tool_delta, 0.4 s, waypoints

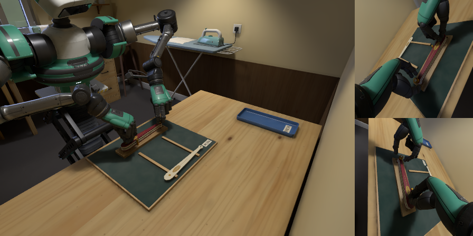R -189 444 581, 0 100 0, 98 0 19, 0, tips 15 41 124, 23 50 126, 6 50 126, -10 42 58, -22 41 52. L -83 439 716, 0 100 2, -34 -2 94, 29, tips 15 -25 124, 23 -69 126, 6 -69 125, -10 -40 66, -21 -39 60. Base. Camera 508, 0 52 85, 100 1 0

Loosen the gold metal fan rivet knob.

R500500500t501502499i499498499m500498499r500499503l500499503 L498499500500501562501t500500500i500500500m500500500r500500500l500500500 B500500500
